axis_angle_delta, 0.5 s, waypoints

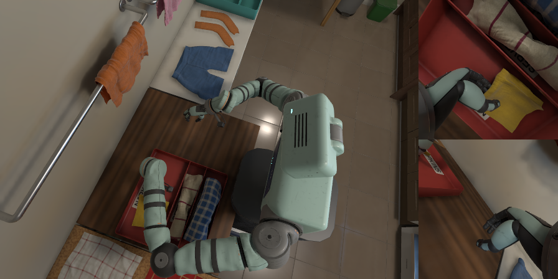R 458 -167 92, 17 4 -98, 95 25 18, 25, tips 13 20 104, 18 58 106, 3 58 106. L 489 206 39, 0 80 -59, 0 59 80, 25, tips 13 -20 104, 18 -58 105, 4 -58 105. Base. Camera 315 278 1024, 4 -38 -92, -95 -31 8

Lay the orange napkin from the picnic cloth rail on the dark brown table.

right position: 0.0 0.0 0.0; gripper: 2.6; thumb: 0.0 0.0 0.0; middle: 0.0 0.0 0.0
left position: 0.0 -2.5 0.2; rotation: -1.00 0.00 0.00 1.3; gripper: 2.4; thumb: 0.0 0.0 0.0; index: 0.0 -0.1 0.0; middle: 0.0 0.0 0.0
base: 0.0 0.0 0.0
